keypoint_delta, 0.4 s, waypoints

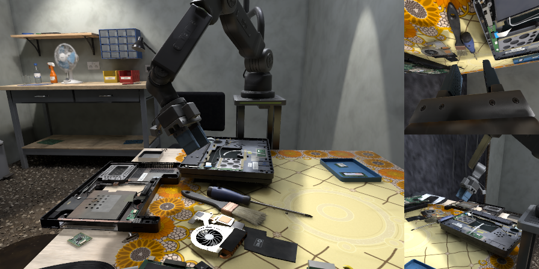R -17 185 604, 51 81 -29, 45 4 89, 42. Camera 1032, 0 25 97, 100 2 0

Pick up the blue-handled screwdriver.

R537544473521483495523477485
